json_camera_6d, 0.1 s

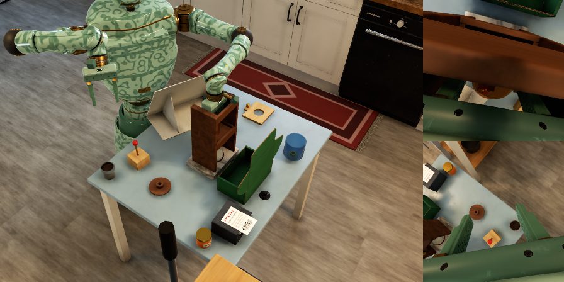R -370 -142 1461, 13 96 24, -97 18 -18, 67. L 10 -86 1702, -1 70 71, -58 58 -58, 71. Base. Camera 1402, 1 -70 -72
{"right": {"position": [-0.370, -0.142, 1.461], "rotation": [0.220, 0.211, -0.952, -0.967, 0.179, -0.183], "gripper": 0.067}, "left": {"position": [0.010, -0.086, 1.702], "rotation": [0.817, 0.418, -0.397, -0.576, 0.578, -0.578], "gripper": 0.071}, "base": [0.000, 0.000, 0.000]}

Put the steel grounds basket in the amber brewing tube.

{"right": {"position": [-0.371, -0.140, 1.463], "rotation": [0.220, 0.216, -0.951, -0.967, 0.180, -0.183], "gripper": 0.067}, "left": {"position": [0.010, -0.088, 1.699], "rotation": [0.817, 0.419, -0.396, -0.576, 0.579, -0.577], "gripper": 0.071}, "base": [0.000, 0.000, 0.000]}
